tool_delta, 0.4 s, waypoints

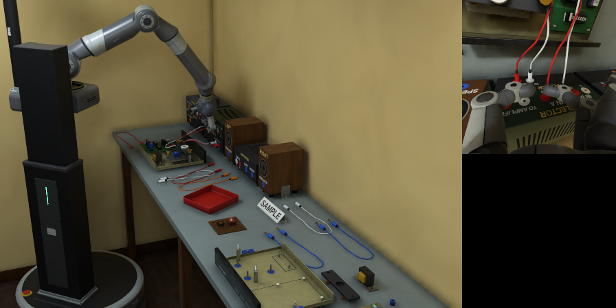R -116 928 2766, 1 94 33, -41 -30 86, 13, tips 0 -19 158, 30 124 157, 0 17 160, -30 121 160. Base. Camera 1860, 0 36 93, 100 0 0

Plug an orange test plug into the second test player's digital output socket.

R525361464511509498501t500500500i500500500m500500500r500502497 B500500500
